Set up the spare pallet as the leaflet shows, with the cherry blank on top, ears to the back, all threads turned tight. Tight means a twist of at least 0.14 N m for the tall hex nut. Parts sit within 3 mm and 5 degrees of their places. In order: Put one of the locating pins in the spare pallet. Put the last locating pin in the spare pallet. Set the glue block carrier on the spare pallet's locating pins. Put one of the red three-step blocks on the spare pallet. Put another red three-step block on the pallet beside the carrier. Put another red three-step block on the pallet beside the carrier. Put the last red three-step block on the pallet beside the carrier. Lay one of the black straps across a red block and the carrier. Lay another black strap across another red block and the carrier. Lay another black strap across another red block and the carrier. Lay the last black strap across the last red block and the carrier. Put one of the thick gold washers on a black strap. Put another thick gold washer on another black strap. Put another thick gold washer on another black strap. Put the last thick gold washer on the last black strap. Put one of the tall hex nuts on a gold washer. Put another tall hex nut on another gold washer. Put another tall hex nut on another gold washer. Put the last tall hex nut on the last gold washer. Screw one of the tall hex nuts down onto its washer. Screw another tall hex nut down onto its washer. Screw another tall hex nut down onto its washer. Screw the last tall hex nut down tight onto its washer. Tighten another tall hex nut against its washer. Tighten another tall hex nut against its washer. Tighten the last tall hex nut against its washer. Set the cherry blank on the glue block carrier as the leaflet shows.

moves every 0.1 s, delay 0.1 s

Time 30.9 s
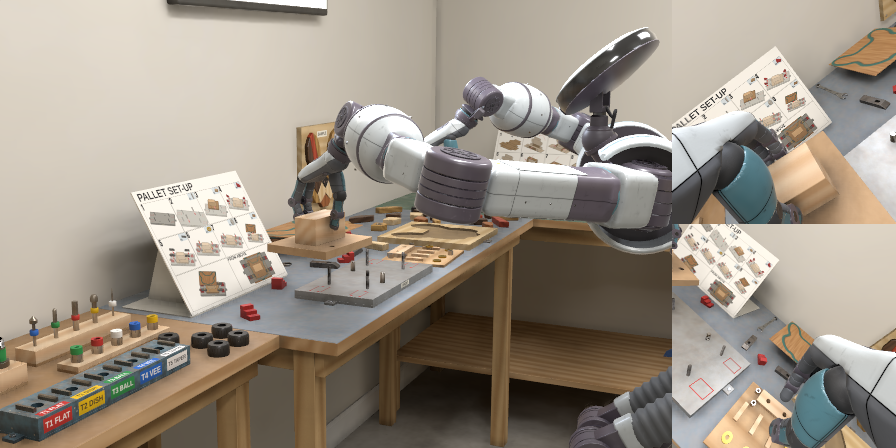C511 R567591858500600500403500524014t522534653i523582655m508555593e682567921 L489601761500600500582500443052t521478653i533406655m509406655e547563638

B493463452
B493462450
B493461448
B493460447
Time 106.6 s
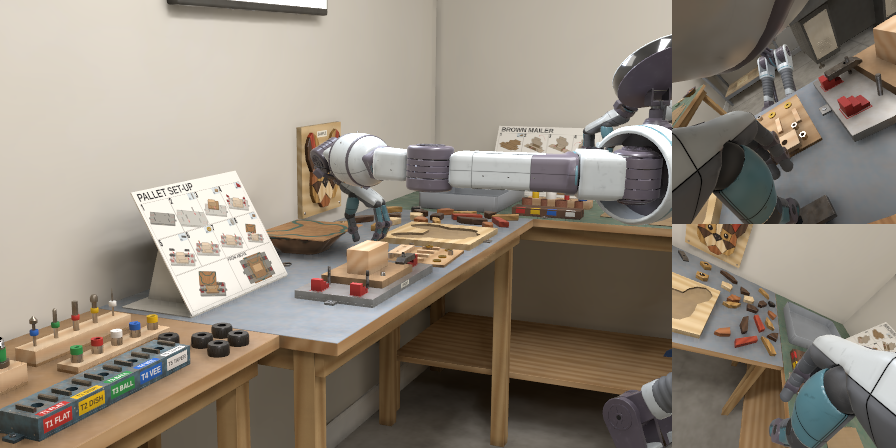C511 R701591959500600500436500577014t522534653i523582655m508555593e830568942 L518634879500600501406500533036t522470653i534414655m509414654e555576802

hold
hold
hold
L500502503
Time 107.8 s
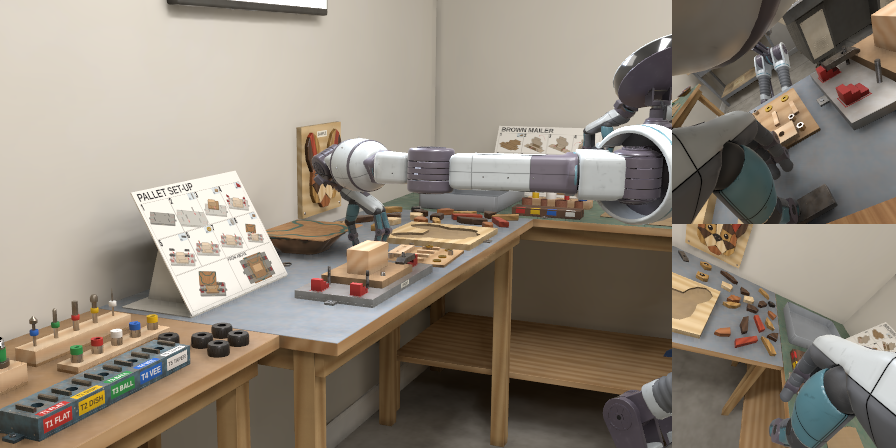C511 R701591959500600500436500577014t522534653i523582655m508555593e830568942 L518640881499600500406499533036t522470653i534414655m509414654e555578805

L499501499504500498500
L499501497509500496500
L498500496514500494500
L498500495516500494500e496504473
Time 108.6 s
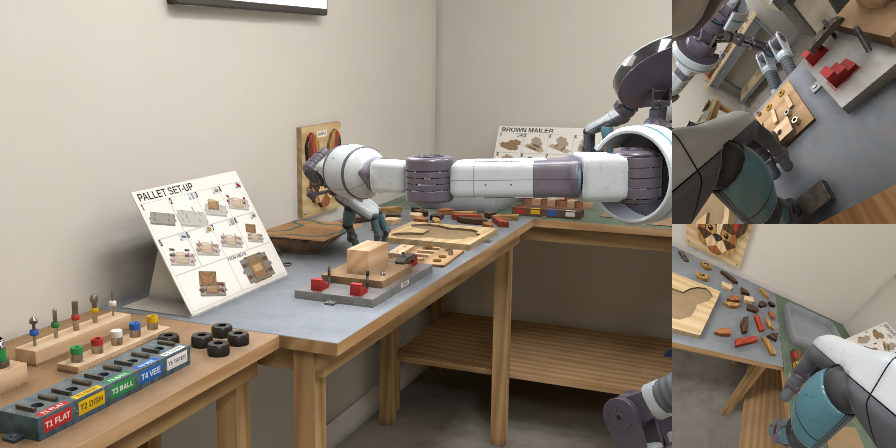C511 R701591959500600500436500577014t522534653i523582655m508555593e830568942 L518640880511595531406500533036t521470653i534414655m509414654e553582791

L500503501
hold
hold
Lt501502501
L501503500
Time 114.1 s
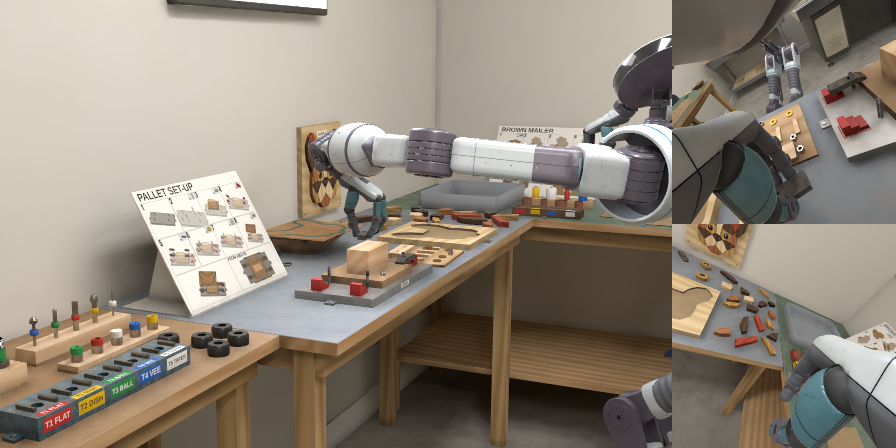C511 R701591959500600500436500577014t522534653i523582655m508555593e830568942 L517629871499600499401499517019t522468653i533428654m509429654e554567792

L501489485501464499500e501500448
L501490483501464500500e503501444
L501491482501463500500e505501443
L501492482502463500500e509501442
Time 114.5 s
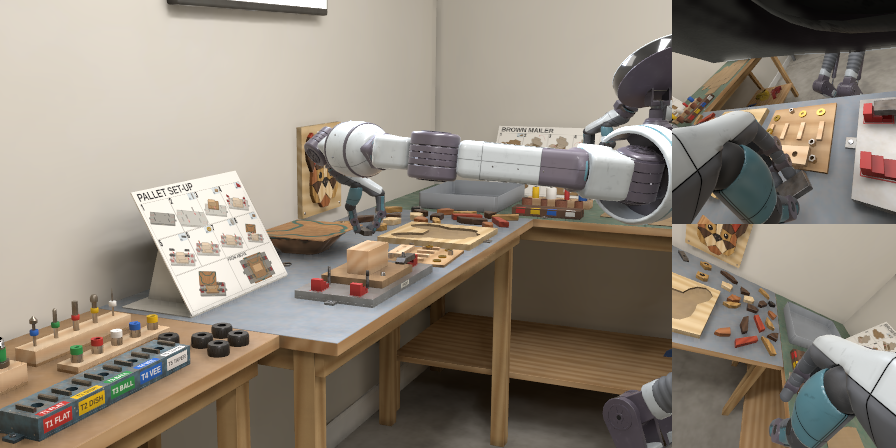C511 R701591959500600500436500577014t522534653i523582655m508555593e830568942 L518625865499600499406499466019t522468653i533428654m509429654e554566772

L501493482502463499500e511503443
L501494482502463499500e513506444
L501495482501463500500e516507445
L501495482501464500500e518507448
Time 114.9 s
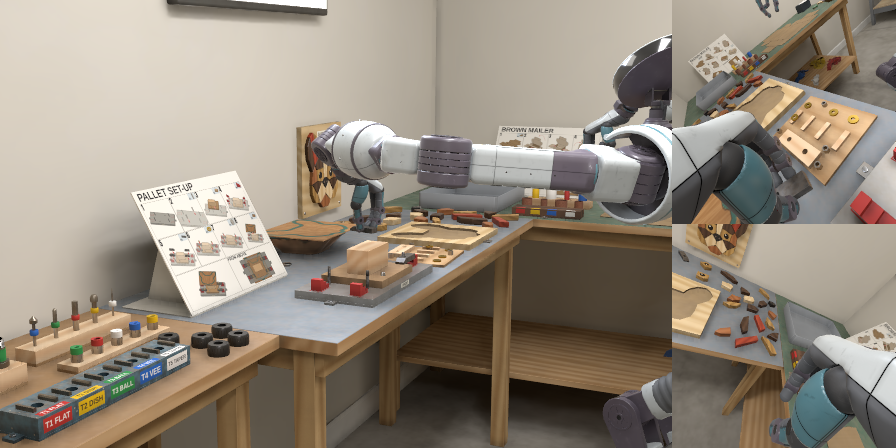C511 R701591959500600500436500577014t522534653i523582655m508555593e830568942 L518622859500600499431499427019t522468653i533428654m509429654e558567749

L501495481502464500500e519508451
L501496481502464500500
L501496482501463501500
L501498482501463501500
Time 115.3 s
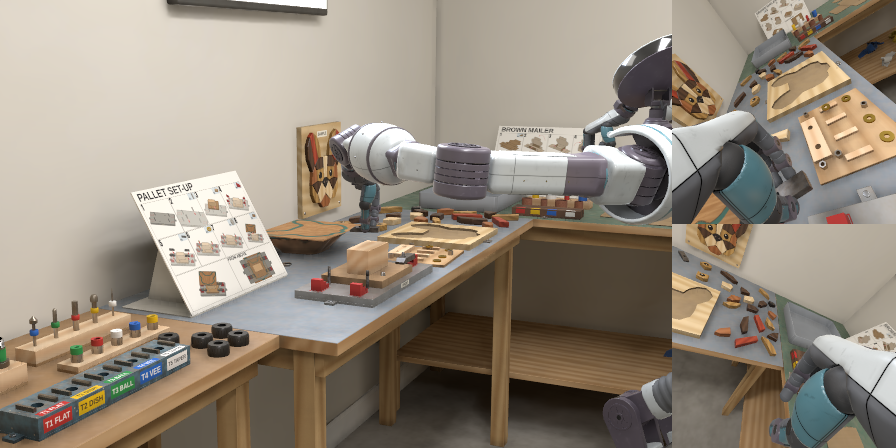C511 R701591959500600500436500577014t522534653i523582655m508555593e830568942 L519621851500600499476499403019t522468653i533428654m509429654e565570729

L501497482501464501500
L501498482501464500500
L501499482501464500500t502484496i499508497m499509496
L502500482500464500500
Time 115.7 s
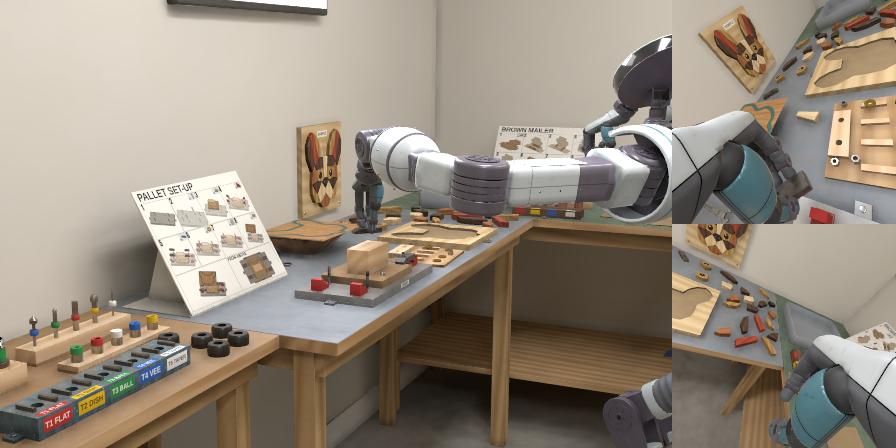C511 R701591959500600500436500577014t522534653i523582655m508555593e830568942 L519620844500600500528500404019t522468653i533428654m509429654e572576716

L502501481500464501500
L502502480500465501500
L501505477500468501500
L501508475500474500500
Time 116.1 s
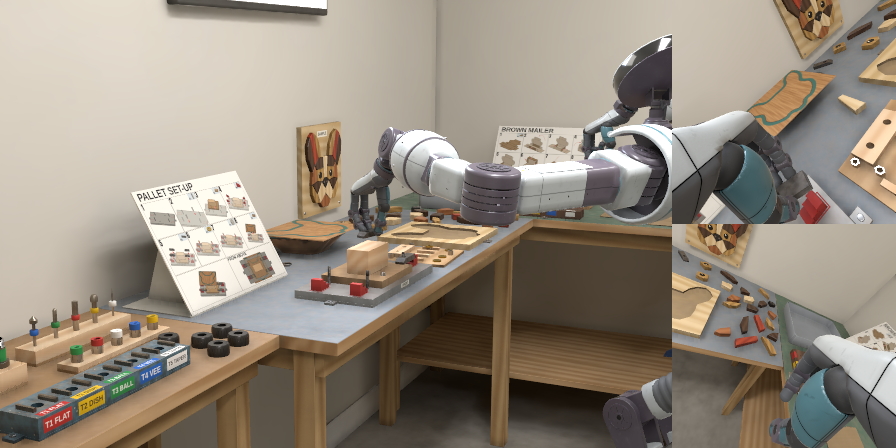C511 R701591959500600500436500577014t522534653i523582655m508555593e830568942 L520621836500600500572500430019t522468653i534428654m509429654e577579710

L501513482499484500500
L501513491
L500509498499499500500
hold
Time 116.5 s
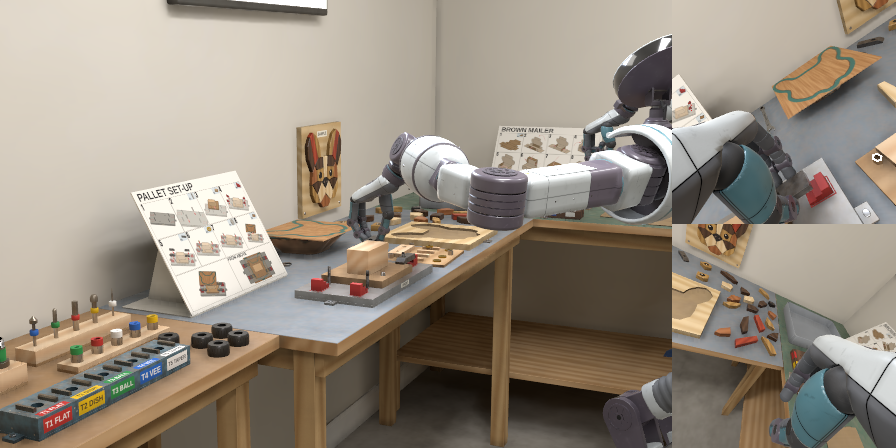C511 R701591959500600500436500577014t522534653i523582655m508555593e830568942 L520625828500600500590500456019t522468653i534428654m509429654e579581707

hold
hold
hold
L498500500
L496500501
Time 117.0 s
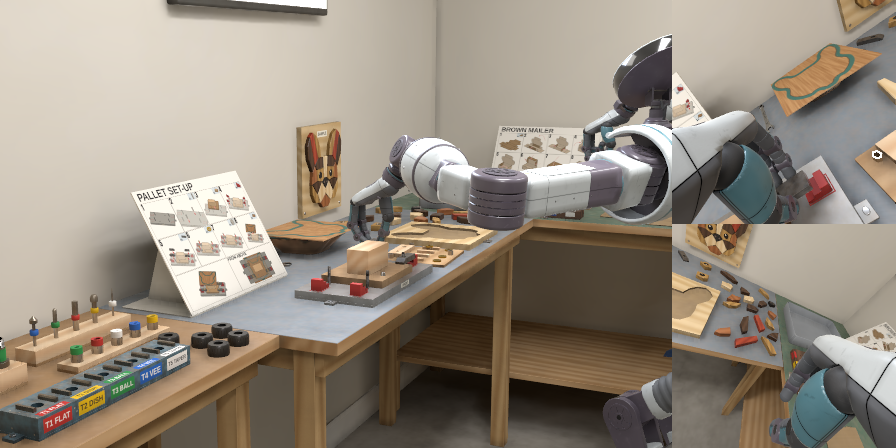C511 R701591959500600500436500577014t522534653i523582655m508555593e830568942 L520626828500600500590500456019t522468653i534428654m509429654e579581707

L494500502500501499500
hold
L498500501500500500500
L500501500
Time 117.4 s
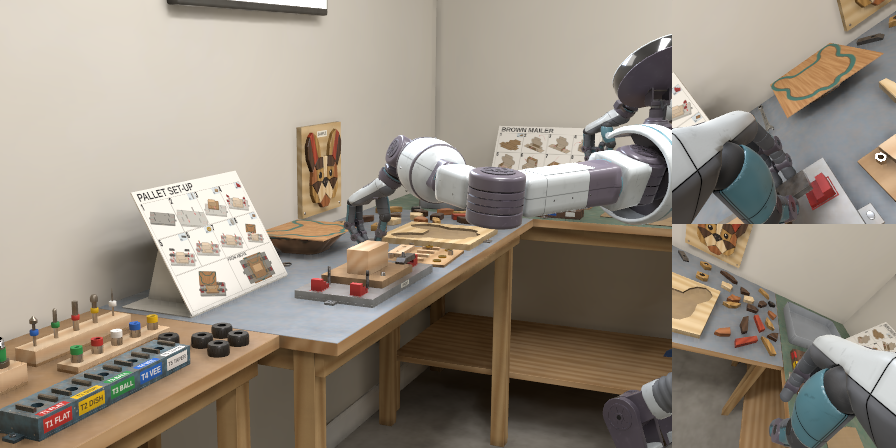C511 R701591959500600500436500577014t522534653i523582655m508555593e830568942 L518626828501600500589499455019t522468653i534428654m509429654e579580708

L500503500
L500505500
L500505500
L500505500
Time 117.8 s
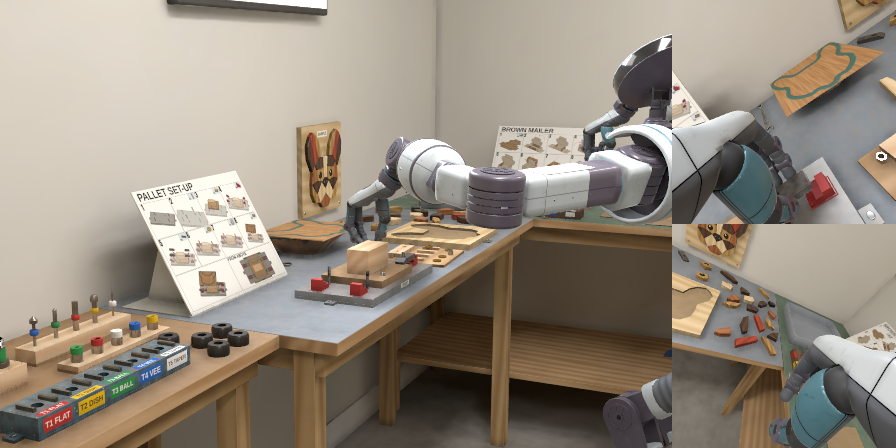C511 R701591959500600500436500577014t522534653i523582655m508555593e830568942 L518628828500600500590500456019t522468653i534428654m509429654e579580708

L500504500
L500505500
L500505500
L500505500
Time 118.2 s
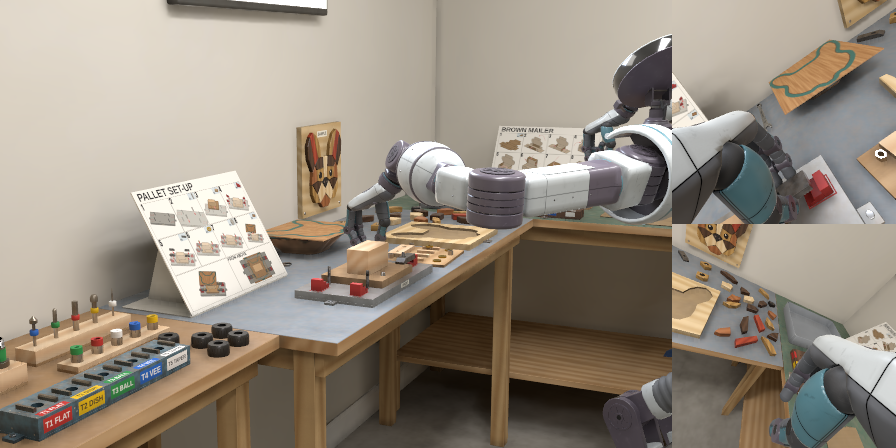C511 R701591959500600500436500577014t522534653i523582655m508555593e830568942 L518629828500600500590500456019t522468653i534428654m509429654e579581708

L500504500
L501504500
L501504500
L500504500
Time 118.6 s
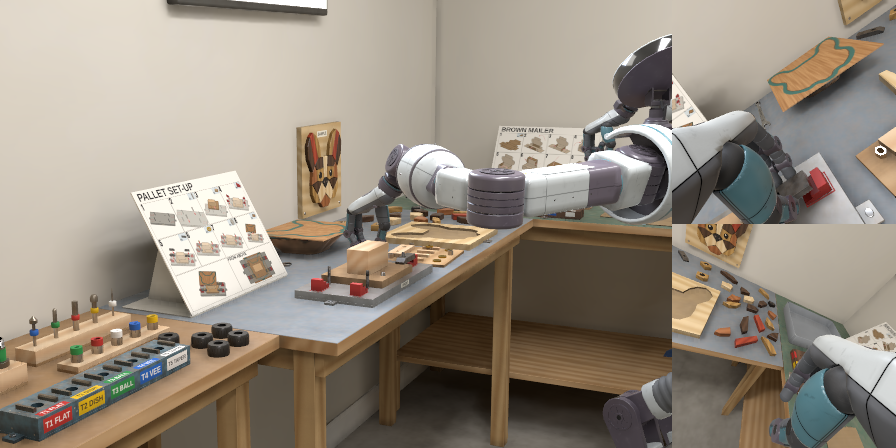C511 R701591959500600500436500577014t522534653i523582655m508555593e830568942 L518632828500600500590500456019t522468653i534428654m509429654e579581708

L500505500
hold
hold
Lt502487497i499506498m499507497
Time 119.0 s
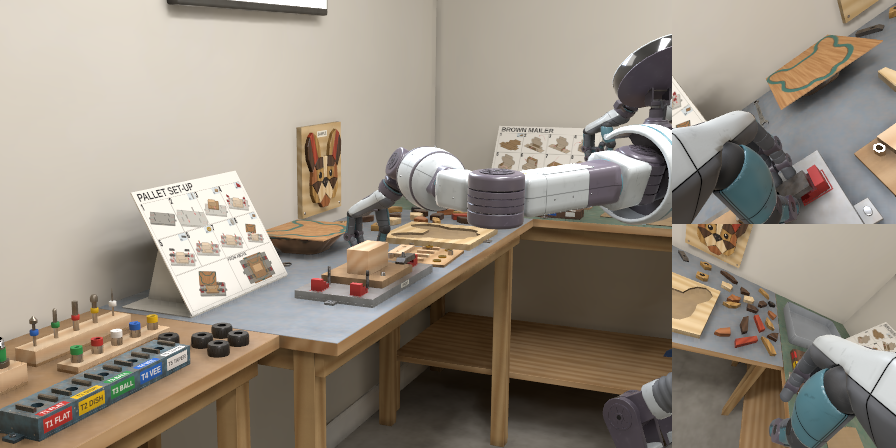C511 R701591959500600500436500577014t522534653i523582655m508555593e830568942 L518634828500600500590500456019t522468653i534428654m509429654e579581707

L500501500t501495499i500502499m500503499
Lt500501500i500499500m500499500
L500500500
L500494500t500501500i500499500m500499500
L500485500m500499500
L500472500t500502500i500498500m500497500
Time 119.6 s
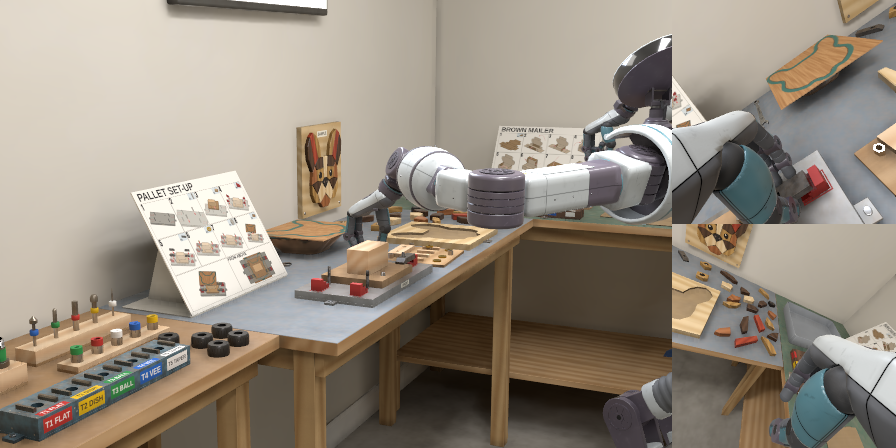C511 R701591959500600500436500577014t522534653i523582655m508555593e830568942 L518633828500600500590500456023t522470653i534427654m509428654e579581708

L500462500t500505500i500492500m500492500
L500460500t500508500i500486500m500485500
L501466500t500510500i500485500m500484500
L500477500t500507500i500489500
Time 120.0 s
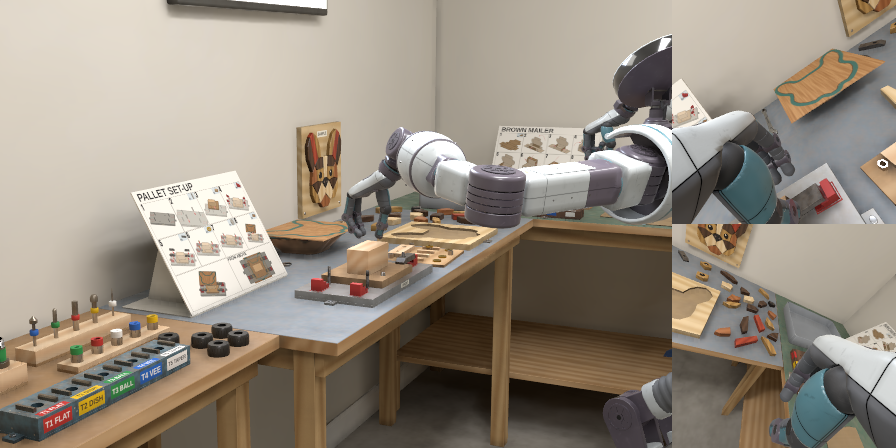C511 R701591959500600500436500577014t522534653i523582655m508555593e830568942 L518619828500600500590500456035t522474653i534419654m509419654e578579708

L500486500t500502500
L500493500m500498500
Lt500498500
Lt500497500
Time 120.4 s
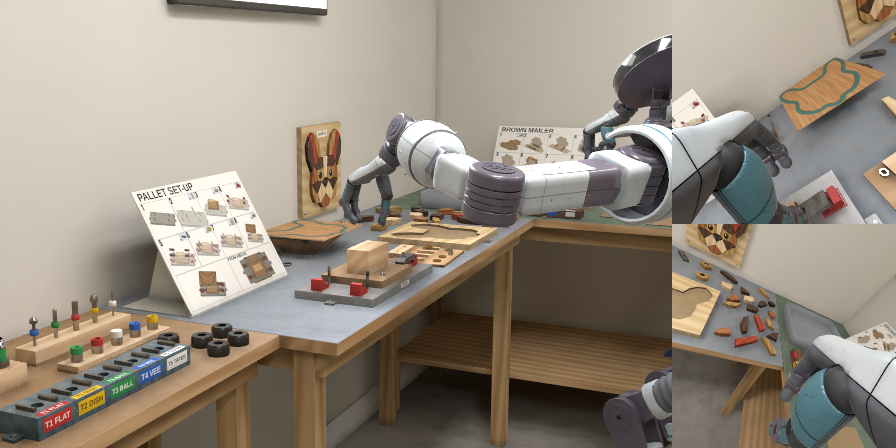C511 R701591959500600500436500577014t522534653i523582655m508555593e830568942 L518613828500600500590500456051t522480653i534408654m509408654e577579709

Lt500497500
B501499499
B507495495
B517487488
B528478481
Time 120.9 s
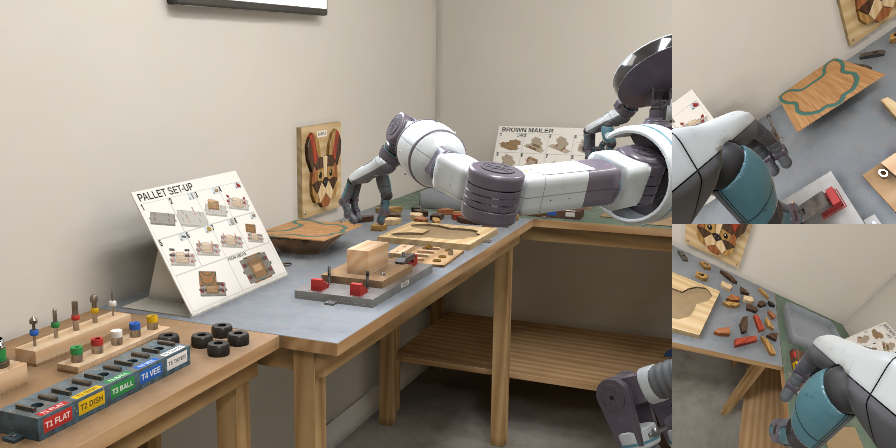C511 R702591960500600500436500577014t522534653i523582655m508555593e831568942 L518612830500600500589500455048t522477653i534408654m509408654e577579711

B534472477
B534472477
B528477481
B517487488
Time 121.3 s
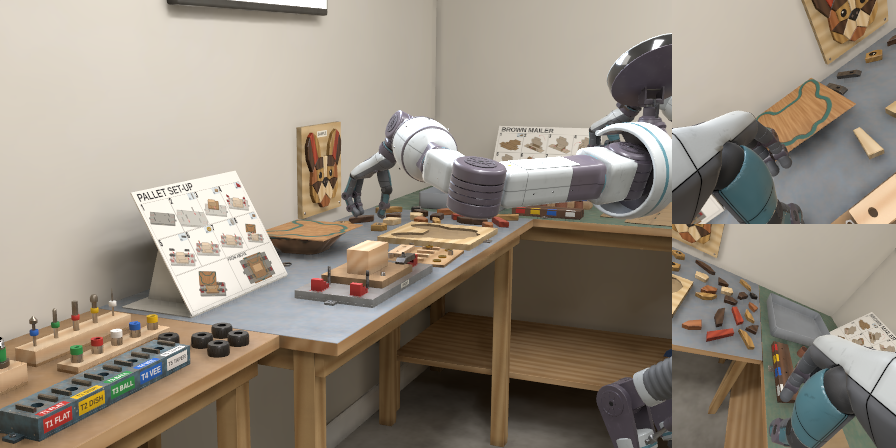C511 R711592979500600500441500581014t522534653i523582655m508555593e839568952 L521613860500600500586500450048t522477653i534408654m509408654e572579736

hold
hold
hold
hold
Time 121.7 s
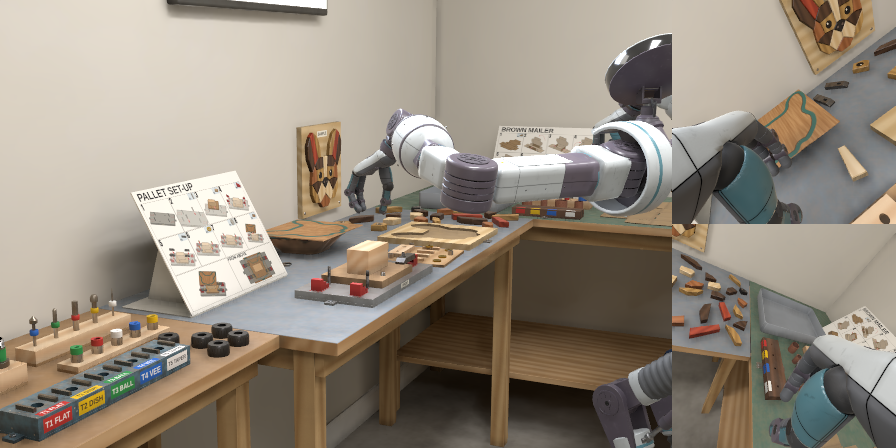C511 R715591984500600500443500582014t522534653i523582655m508555593e842568955 L522612869500600500585500448048t522477653i534408654m509408654e570578745

hold
L500500502
hold
hold
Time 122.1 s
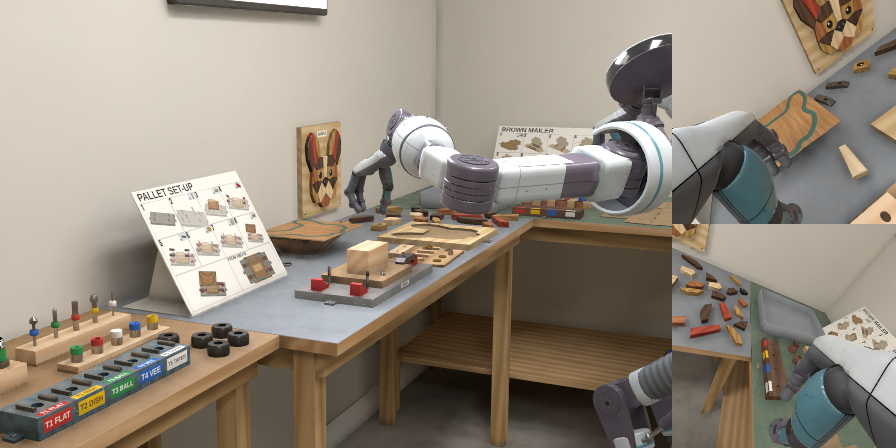C511 R715591984500600500443500582014t522534653i523582655m508555593e842568955 L522612869500600500585500448048t522477653i534408654m509408654e570579745

hold
hold
L497500510t499499500i500501500m500501500
L492500522500502500500t499496500i500504500m500505500
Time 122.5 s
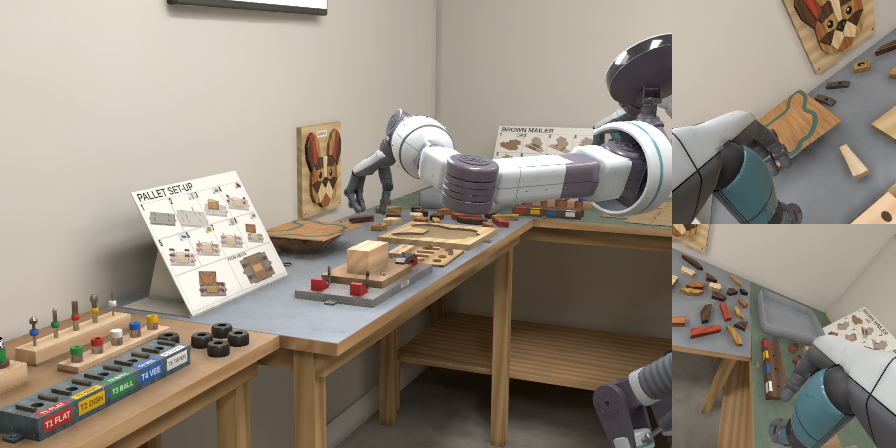C511 R715591983500600500443500582014t522534653i523582655m508555593e842568955 L521612869500600500585500448048t522477653i534408654m509408654e571579745

L486501537500505500500i500505500
L482501548500509500500t500496500
L480501554500513500500i499500500
L480501555500517501500t501493499i499503500m500503499e483487545
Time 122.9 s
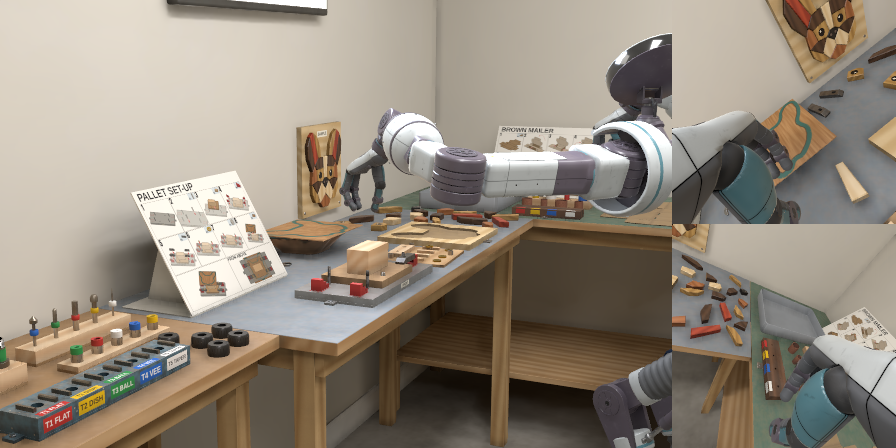C511 R715591983500600500443500582014t522534653i523582655m508555593e842568955 L516612882501600500582499442040t521473653i534413654m509413654e564575756

L479502554501518501500t500499500i500501500m500501500e484487545
L479502554501519501500t500497500i500502500m500502500
L480504554501519500500t500502500i500499500m500499500
L480506555501519500500t500501500m500499500
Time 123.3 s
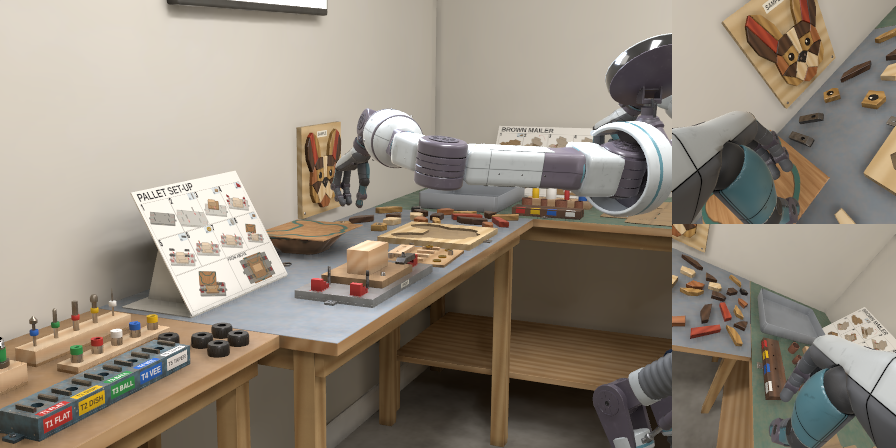C511 R715591983500600500443500582014t522534653i523582655m508555593e842568955 L508613904501600499565499424035t522469653i534414654m509414654e557570776

L479507554501519501500e490496555
L479509554501519501500e493498558
L480511553501519501500e495501563
L480515553501519501500
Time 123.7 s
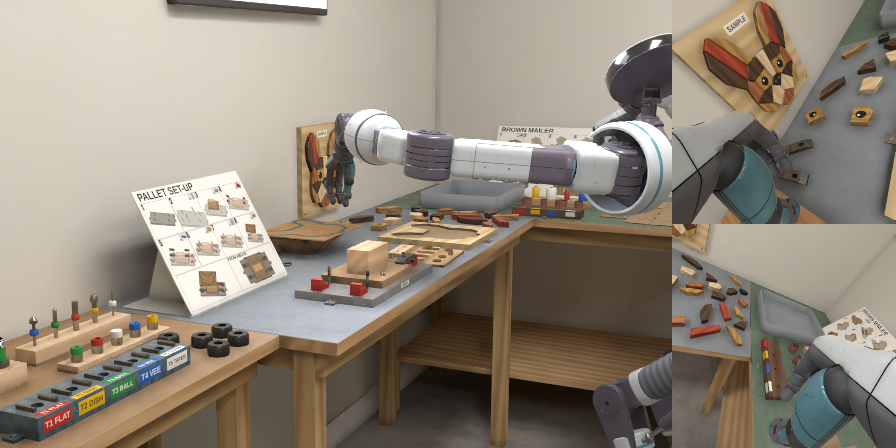C511 R715591983500600500443500582014t522534653i523582655m508555593e842568955 L499616927501600499542499409036t522470653i533413654m509413654e553568800

L480519552501518501500
L482526548500516501500
L486533539500511501500
L490536527501507501500
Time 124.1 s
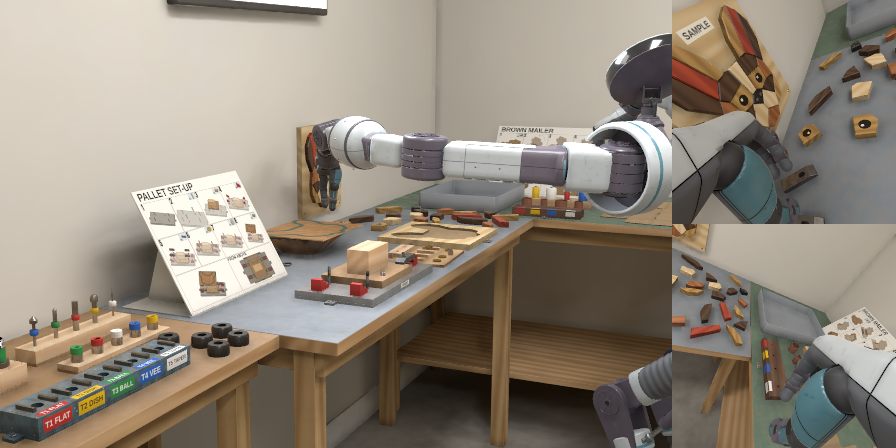C511 R715591983500600500443500582014t522534653i523582655m508555593e842568955 L491623948501600499517499401037t522470653i533413654m509413654e554573829

L493530514501503501500e505514525
L497520505e502507508
L499509500
hold
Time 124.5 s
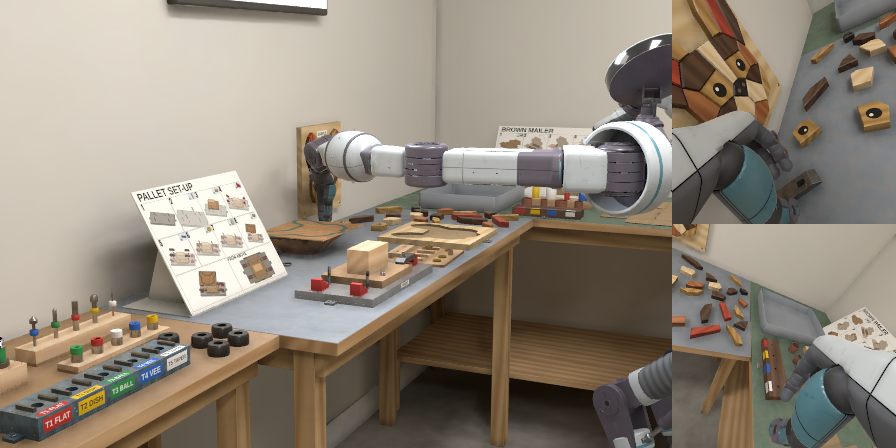C511 R715591984500600500443500582014t522534653i523582655m508555593e842568955 L488635956500600500511500401037t522470653i533413654m509413654e556579842

L500500500500500500500
hold
hold
L498504502500506500500t500503500i500498500m500498500
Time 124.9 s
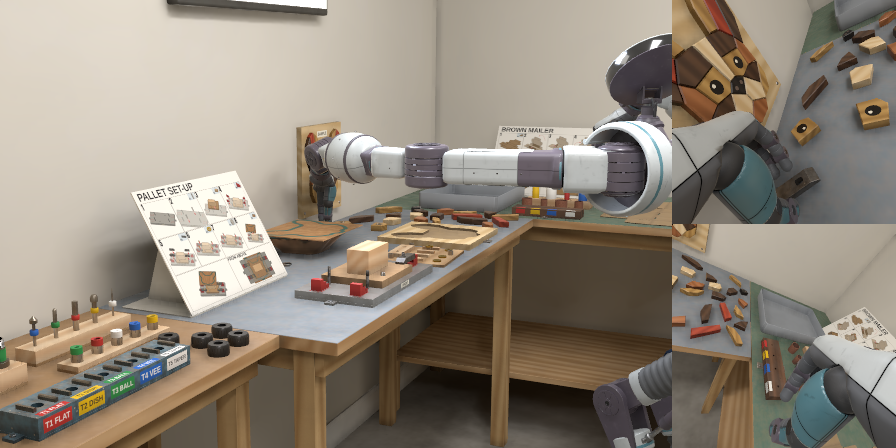C511 R715591983500600500443500582014t522534653i523582655m508555593e842568955 L488636956500600500511500401037t522470653i533413654m509413654e556580841

L497509505500510500500
L499514506500510500500
L500516504500506500500
L499513501
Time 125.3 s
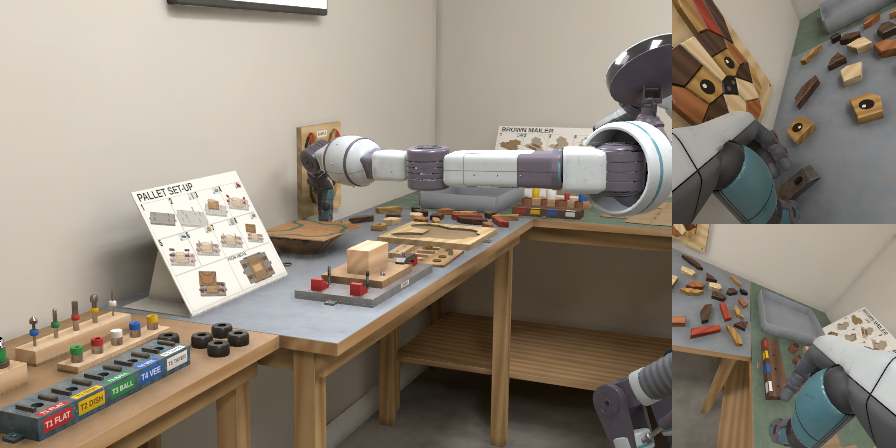C511 R715591983500600500443500582014t522534653i523582655m508555593e842568955 L488639957500600500500500400041t521473653i533412654m509412654e559583848

L500509499
L500504499
hold
Lt500501501
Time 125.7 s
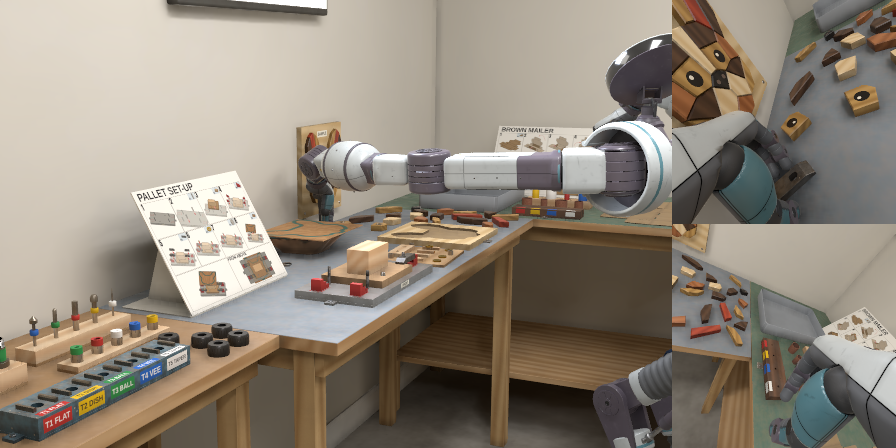C511 R715591983500600500443500582014t522534653i523582655m508555593e842568955 L487643957500600500498500400041t521472653i533411654m509411654e559585850

hold
Lt500499500i500501500m500501500
L500503500500501500500t500496500i500504500m500505500
Lt500492500i500508500m500508500
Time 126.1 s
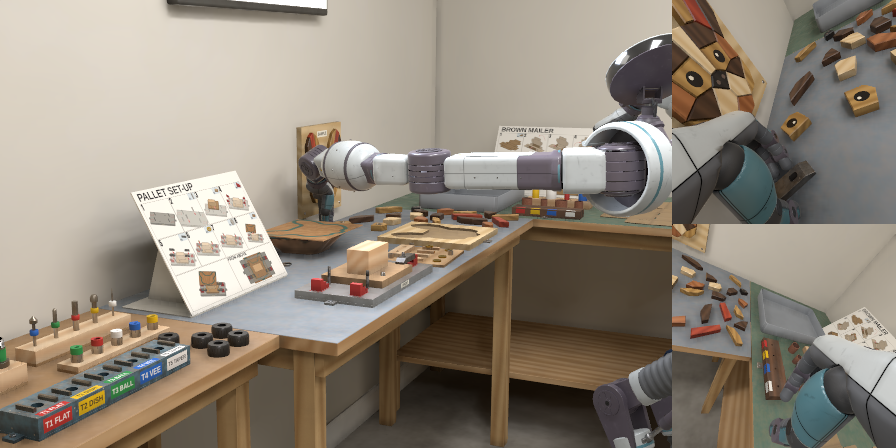C511 R715591983500600500443500582014t522534653i523582655m508555593e842568955 L488643957500600500498500400040t521472653i533412654m509412654e559585850

L500502501500500500500t500489500i500510500m500510500
Lt500488500m500511500
Lt500488500i500497500m500505500
L499503500t500501500m500505500
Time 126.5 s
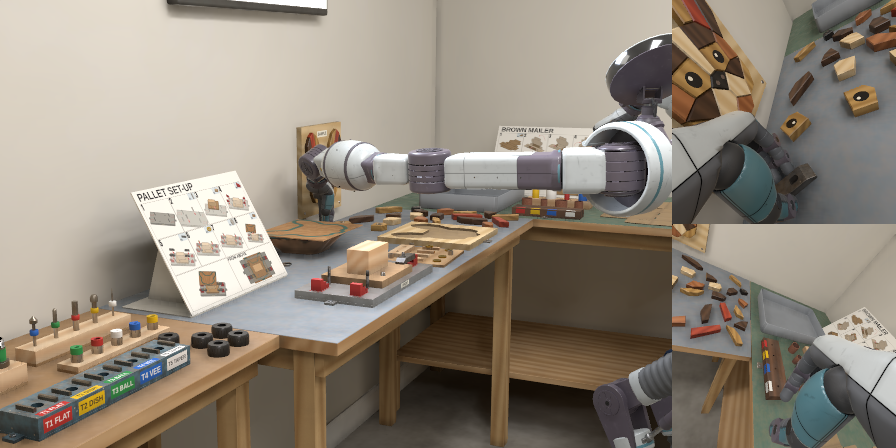C511 R715591983500600500443500582014t522534653i523582655m508555593e842568955 L488643957500600500498500400022t521465654i534421655m509424654e559584851

Lt501496498i500504499m500502499
Lt501490497i499509499m499506498
L500500500t502482495i499512498m499507497
L500495499t501481495m499507497
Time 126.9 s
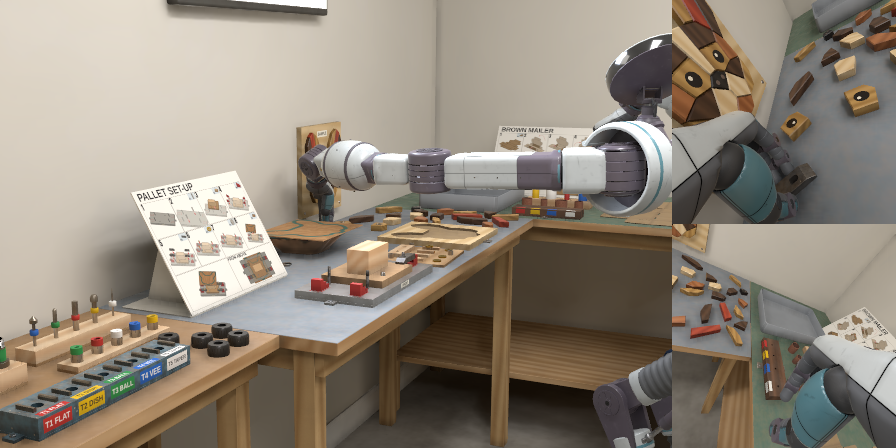C511 R715591983500600500443500582014t522534653i523582655m508555593e842568955 L488643957500600500498500400020t521464653i533421654m509425654e559585851

L499486498t502481495i499509498m500508497
L500476495
L501467482500499500500e491482472
L501463467500497500500i499509497e486480451
